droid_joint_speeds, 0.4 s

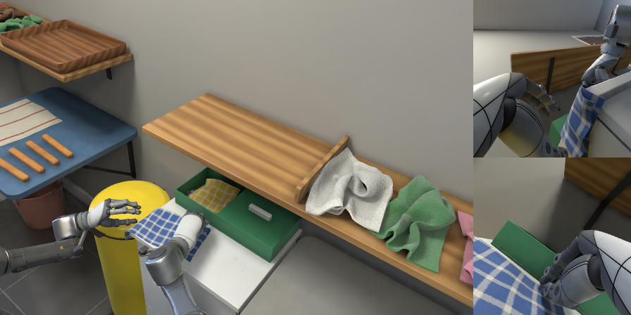R joints 46 27 -86 72 -51 -45 124, 706 9 761, 63 23 -74, 70 25 67, 0, tips 18 45 133, 26 55 136, 7 54 134, -11 45 65. L joints 8 6 4 51 -39 70 30, 607 204 733, 81 -55 -23, -8 28 -96, 54, tips 13 -16 134, 26 -85 136, 7 -86 135, -11 -43 71. Torso joints 723. Base. Camera 162 -572 1637, 62 51 -60, 67 -74 7

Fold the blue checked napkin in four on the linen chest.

[-0.02, 0.04, -0.01, 0.05, 0.04, -0.07, -0.02, 1.00, 0.005, 0.035, -0.017, -0.004, -0.015, -0.009, -0.002, -0.015, -0.010, 0.000, 0.002, -0.006, 0.00, 0.00, 0.00, -0.01, 0.00, 0.00, 0.00, 0.48, 0.000, 0.000, 0.000, 0.000, 0.000, 0.000, 0.000, 0.000, 0.000, 0.000, 0.000, 0.000, 0.002, 0.000, 0.000, 0.000]
